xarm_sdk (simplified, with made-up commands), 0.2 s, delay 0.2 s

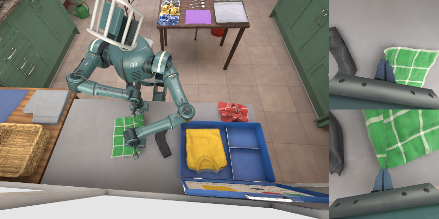R 287 133 839, 1 1 -100, 28 -96 -1, 2. L 500 197 837, 1 -1 -100, 28 -96 1, 2. Base. Camera 638 452 1725, -42 -18 -89, -31 95 -5
right.set_servo_cartesian([286.5, 133.1, 838.8, -179.5, -0.5, 16.0])
right.set_gripper_position(12)
left.set_servo_cartesian([500.0, 196.6, 836.8, 179.3, -0.1, 16.5])
left.set_gripper_position(17)
base.move(0.0, 0.0, 0.0)

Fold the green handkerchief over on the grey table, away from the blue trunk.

right.set_servo_cartesian([304.0, 96.7, 857.5, -179.6, -0.3, 19.6])
right.set_gripper_position(13)
left.set_servo_cartesian([513.4, 175.1, 855.8, 179.3, -0.1, 20.1])
left.set_gripper_position(0)
base.move(-0.2, -0.1, 0.0)
